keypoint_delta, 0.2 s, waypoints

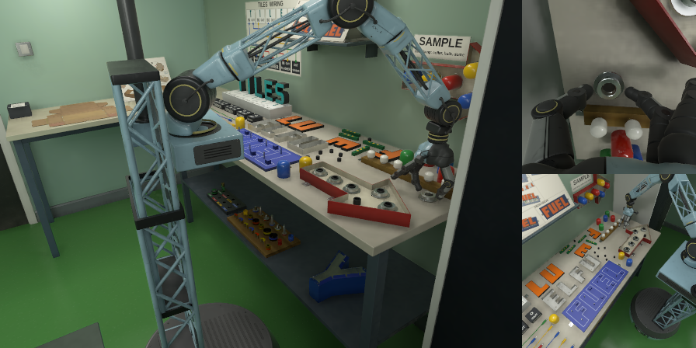R 556 594 1117, 0 100 0, -54 0 84, 56, tips 0 -40 176, 30 124 157, 0 39 178, -30 124 157. Camera 630, -2 42 91, 100 4 0

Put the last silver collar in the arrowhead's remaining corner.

R500508500503500496498500504t500500500i500500500m500500499r500500500
